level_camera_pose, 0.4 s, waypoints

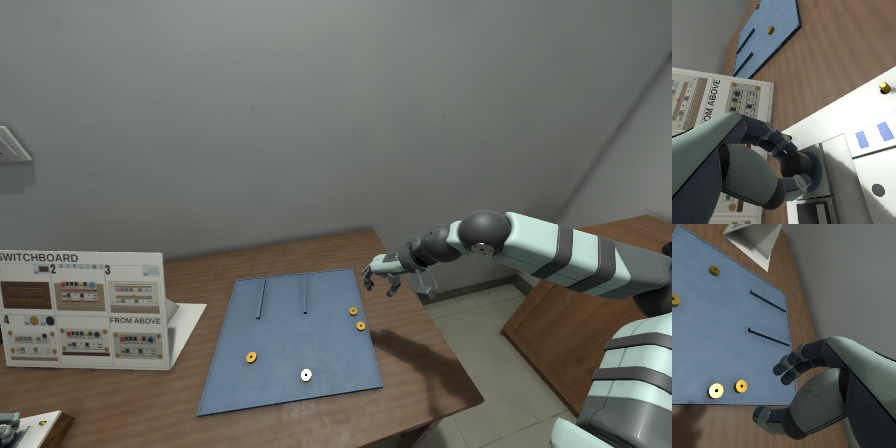R 107 444 347, 0 100 -1, -87 0 49, 35, tips 13 15 104, 20 63 105, 5 63 105, -9 34 56. L -619 554 95, -12 99 7, -76 -4 -65, 21, tips 14 -23 104, 20 -57 105, 6 -56 105, -9 -37 46. Base. Camera 1414, 0 59 81, 100 0 0
R527611337500600499413500549035t500500500i500500500m500500500r500500500 L345639274488599507424496435021t500500500i500500500m500500500r500500500 B500500500

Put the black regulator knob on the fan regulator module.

Ri500499500r500500499 L345639274489599506425496435006t501482494i499510497m500509497
